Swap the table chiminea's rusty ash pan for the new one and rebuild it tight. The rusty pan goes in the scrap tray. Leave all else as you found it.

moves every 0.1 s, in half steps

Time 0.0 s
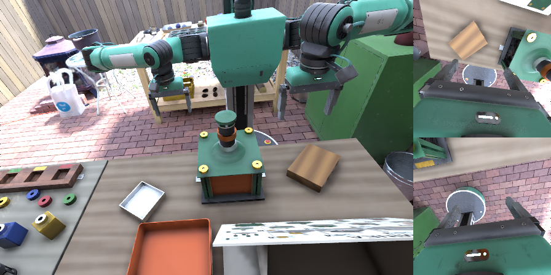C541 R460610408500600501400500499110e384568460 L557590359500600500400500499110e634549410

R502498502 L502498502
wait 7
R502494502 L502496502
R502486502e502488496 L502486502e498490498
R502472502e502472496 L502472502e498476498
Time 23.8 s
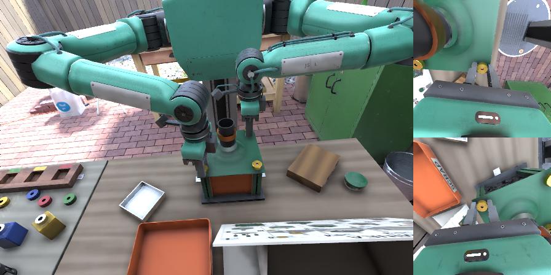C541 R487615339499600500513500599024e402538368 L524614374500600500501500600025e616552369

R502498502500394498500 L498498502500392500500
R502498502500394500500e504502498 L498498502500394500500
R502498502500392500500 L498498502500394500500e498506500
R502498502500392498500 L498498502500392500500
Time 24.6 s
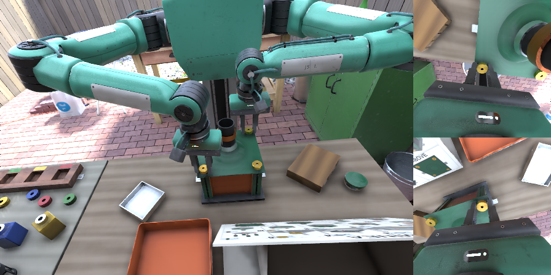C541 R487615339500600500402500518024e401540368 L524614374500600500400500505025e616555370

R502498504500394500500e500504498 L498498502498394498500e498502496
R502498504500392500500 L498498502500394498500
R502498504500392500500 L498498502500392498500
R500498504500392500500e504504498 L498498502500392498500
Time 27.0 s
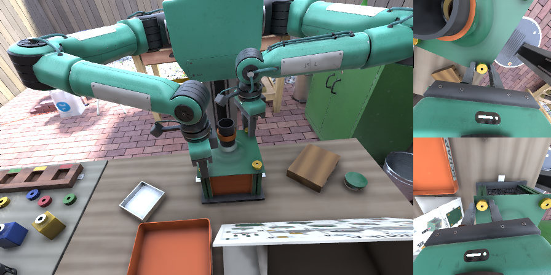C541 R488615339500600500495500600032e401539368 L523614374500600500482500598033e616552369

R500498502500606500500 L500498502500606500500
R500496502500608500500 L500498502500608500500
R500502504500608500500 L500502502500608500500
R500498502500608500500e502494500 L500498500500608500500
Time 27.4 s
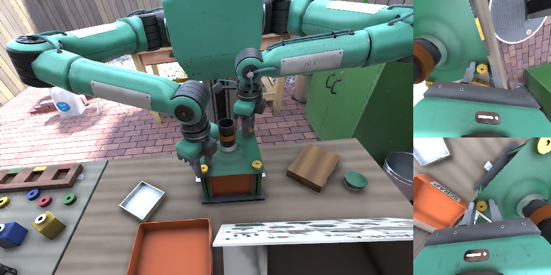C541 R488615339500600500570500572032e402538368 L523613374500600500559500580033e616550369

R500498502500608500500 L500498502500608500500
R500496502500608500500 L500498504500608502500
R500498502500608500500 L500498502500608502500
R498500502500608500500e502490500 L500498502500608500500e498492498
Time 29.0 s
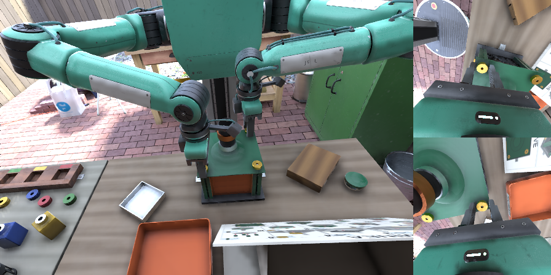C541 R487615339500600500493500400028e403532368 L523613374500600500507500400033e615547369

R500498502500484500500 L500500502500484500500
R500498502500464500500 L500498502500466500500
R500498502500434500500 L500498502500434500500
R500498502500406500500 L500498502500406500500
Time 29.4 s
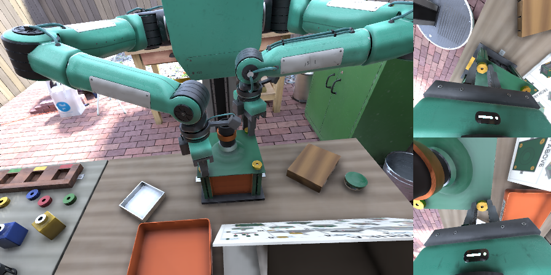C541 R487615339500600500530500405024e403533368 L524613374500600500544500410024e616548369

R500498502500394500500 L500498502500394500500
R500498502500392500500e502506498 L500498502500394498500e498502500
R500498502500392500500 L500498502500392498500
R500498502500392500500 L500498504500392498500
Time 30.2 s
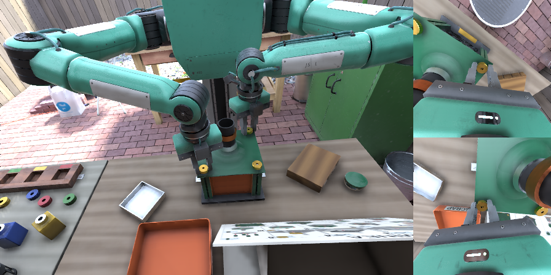C541 R487614339500600501593500537024e402536368 L524613374499600500587500549024e616551369

R502498502498392500500 L498498504500392498500
R502498502498392500500e504502498 L498498504500392498500
R502498502498392500500 L498498502500392498500e496504498
R502498502498390500500 L498498502500392500500
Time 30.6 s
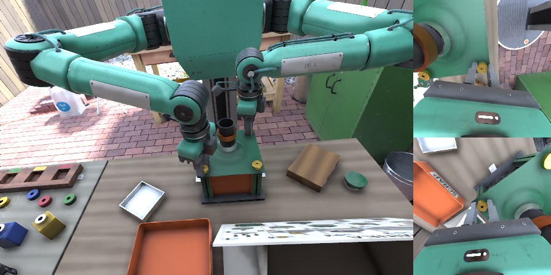C541 R487614339500600500536500593024e402537368 L524613374500600500523500597024e616553369

R502498502498390500500 L498498502500392500500
R502498502498390500500 L498498502500392500500
R502498502498392500500 L498498502500392500500e498506500
R502498502498392498500 L498498502500390500500
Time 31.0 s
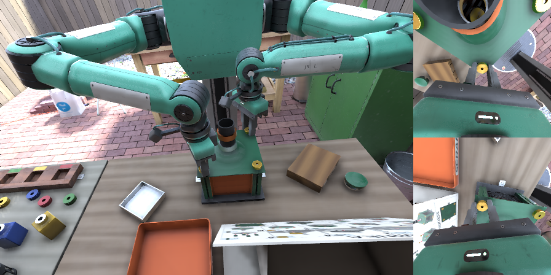C541 R487614339499600500456499590024e401539368 L524613374500600500444500583024e616555370

R502498502500392498500 L498498502500392500500
R502498504500392500500e504502498 L498498502500392500500
R502498504500390500500 L498498502500392500500e498506500
R502498504500390498500 L498498502500392500500
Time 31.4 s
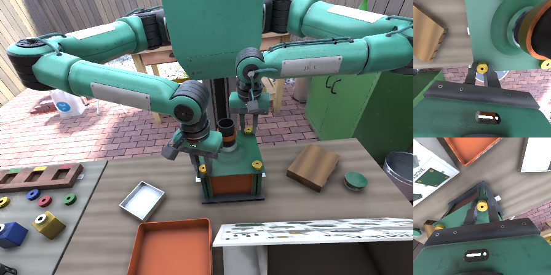C541 R487614339499600500407499538024e401539368 L524613374500600500403500526024e616557370

R502498504500392498500 L498498502500392500500
R502498504500392500500e504500498 L498498502500392498500
R502498504500392500500 L498498502500392498500
R502498504500392500500 L498498502500392498500
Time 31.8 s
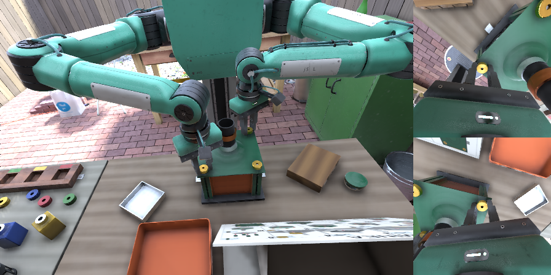C541 R487614339500600500414500449024e401540368 L524613374500600500421500438024e616560370

R500498504500390500500 L500498502500392498500e498506500
R500498504500398500500 L500498502500400500500
R500498504500436500500 L500498502500436500500
hold
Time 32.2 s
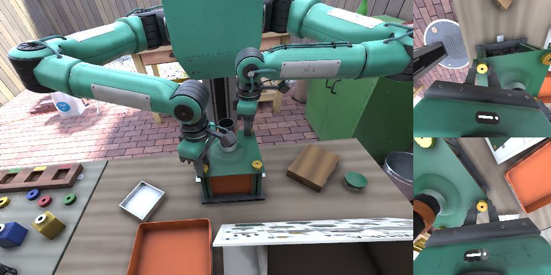C541 R487614339500600500457500410024e401541368 L523613374500600500468500405024e616562370

hold
L500498502500500498500
hold
L500498502500500500500
hold
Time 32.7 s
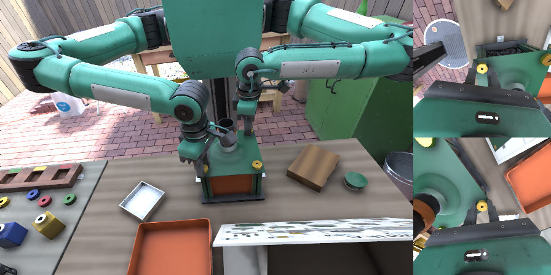C541 R487614339500600500457500410024e401541368 L524613374500600500468500405024e616562370

R500498504500502500510 L500498502500502500510
R500498504500514500508 L500498502500516500508
R500498502500534500500 L500498502500534500500
R500498502500566500500 L500498502500564500500
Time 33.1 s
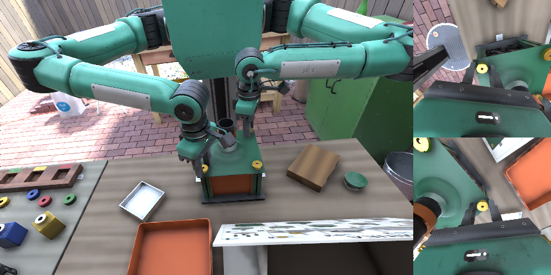C541 R487614339500600500446500416032e401541368 L524613374500600500456500410032e616561370

R500498502500594500500e500496500 L500498502500594500500
R500498502500606498500 L500498502500606500500
R500498502500608500500 L500498502500606500500e498484498
R500498502500608500500 L498498502502608500500
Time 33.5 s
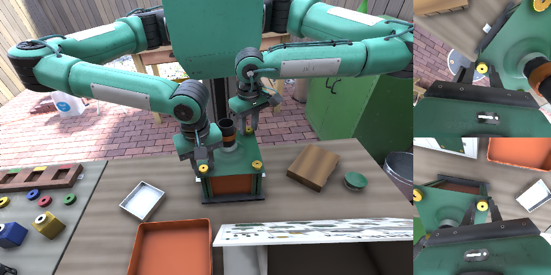C541 R488614339500600500403500477032e401540368 L524613374500600499407500464032e616559370

R500498502500608500500e506492498 L498498502502608500500
R500498502500608500500 L500500504500608502500
R500498500500608500500 L500498502500608502500
R500498502500608500500 L500498502500608500500e498484498
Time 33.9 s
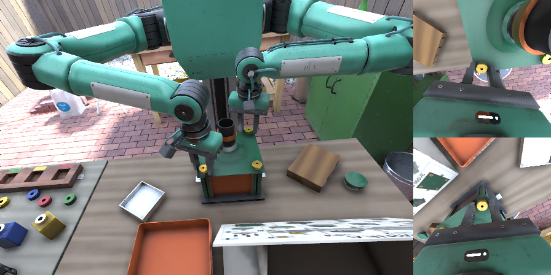C541 R488614339500600500416500555032e401539368 L523613374499600500410500544032e616557370

R500498502500608500500 L500498502500608500500
R500498502498608500500 L500498502500608500500
R500498502498608500500 L500498502500608500500
R500498502500608498500e502492500 L500498502500608500500
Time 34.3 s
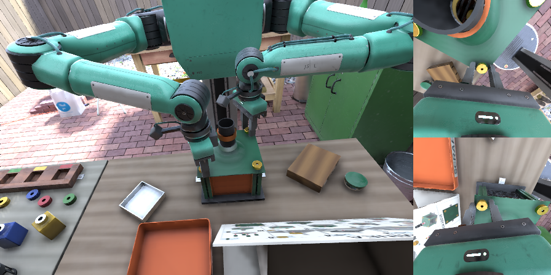C541 R488614339499600500474500596032e402538368 L523613374500600500461500592032e616555369

R500498502500608498500 L500498502500608500500
R500498502500608500500 L500498502500608500500e500486498
R500498504500608500500 L500500502500608500500
R498498502500608500500e504494498 L500498502500606500500
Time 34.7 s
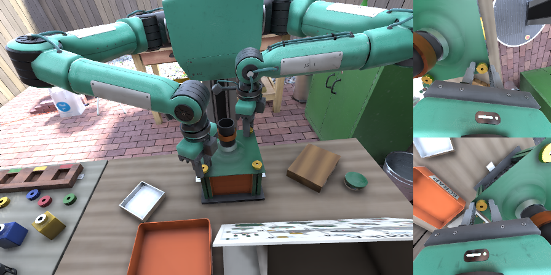C541 R488614339500600500561500579032e402538368 L523613374500600500551500586032e616552369

R500496502500608500500 L500498502500606500500
R500498502500608500500 L500500504500608502500
R500500502500608500500 L500500504500608502500
R500498502500608500500 L500498502500606500500
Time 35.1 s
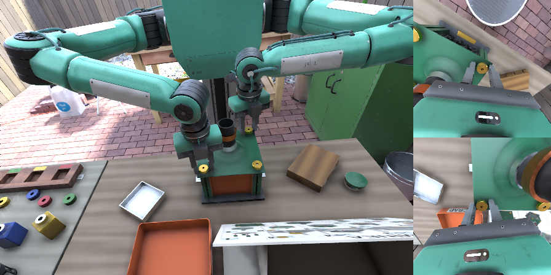C541 R488614339500600500600500509032e402536368 L523613375500600500598500522032e616551369

R500498502500608500500e506492498 L500498502500608500500
R500498502500608500500 L500498502500610500500
R500498502500608500500 L500498502500608500500e498488498
R500500502500608500500e502492500 L500498502500608500500
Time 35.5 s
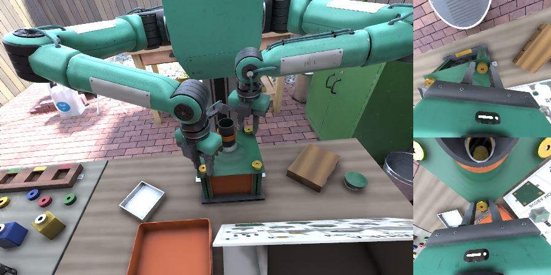C541 R488614339500600500574500433032e402534368 L523613375500600500583500444032e615549369

R500498502500608500500 L500498500500608500500
R500496502500608500500 L500498502500608500500
R500500504500600500500 L500500502500600502500
R500498502500562500500 L500498502500562502500
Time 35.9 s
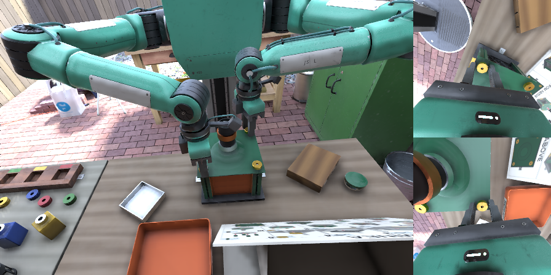C541 R488614339500600500504500400032e403532368 L523613374500600500517500401032e615548369

R500498502500522500500 L500498502500520500500
hold
L500500502500500500500
hold
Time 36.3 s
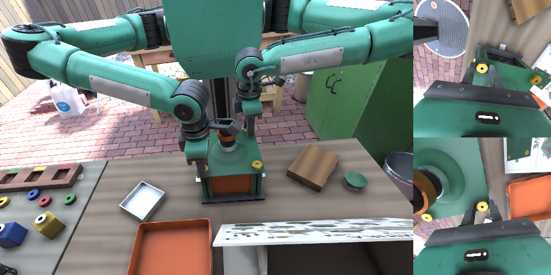C541 R488614339500600500494500400032e403532368 L523613374500600500508500400032e616548369

R500498502500496500468 L500498502500498500467
R500498502500484500500 L500498502500484500500
R500498502500466500500 L500498502500466500500
R500498502500434500500 L500498502500434500500
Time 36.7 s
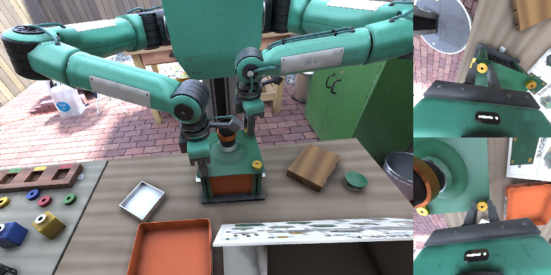C541 R488614339500600500507500400024e403533368 L523613374500600500520500402024e616548369

R500498502500406500500e502506498 L500498502500406498500e498502498
R500498502500396500500 L500498502500394498500
R500498502500392500500 L500498502500392500500
R500498502500392500500 L500498502498392500500
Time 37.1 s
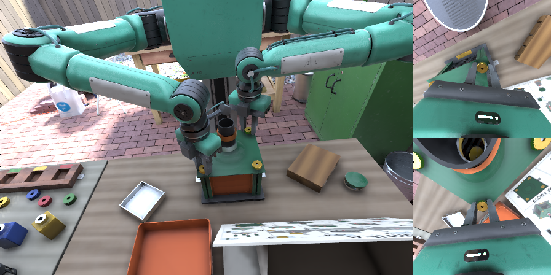C541 R487614339500600500580500441024e402534368 L524613374500600500588500452024e616550369

R500498502500392500500e502506498 L500498504498392498500e498504498
R500498502500392500500 L498498504500392498500
R500498500500392500500 L498498504500394498500
R502498500500392500500 L498498504500392498500
